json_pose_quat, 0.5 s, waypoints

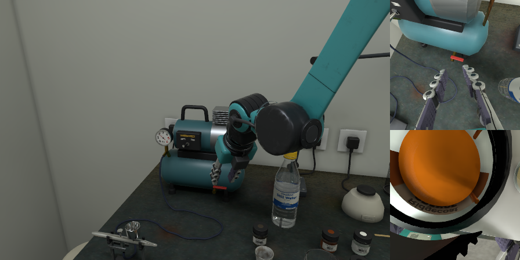R 593 -177 362, 0 0 -100, 0 -100 0, 116. L 490 585 129, 47 27 -84, 49 -87 0, 35. Camera -148 483 490, 91 26 -33, 26 -96 -2
{"right": {"position": [0.593, -0.177, 0.362], "rotation": [0.001, 1.000, 0.000, -0.001], "gripper": 0.116}, "left": {"position": [0.490, 0.585, 0.129], "rotation": [0.073, -0.929, -0.243, -0.269], "gripper": 0.035}}

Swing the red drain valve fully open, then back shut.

{"right": {"rotation": [0.000, 1.000, 0.000, -0.001]}, "left": {"position": [0.495, 0.579, 0.117], "rotation": [0.071, -0.929, -0.249, -0.263]}}
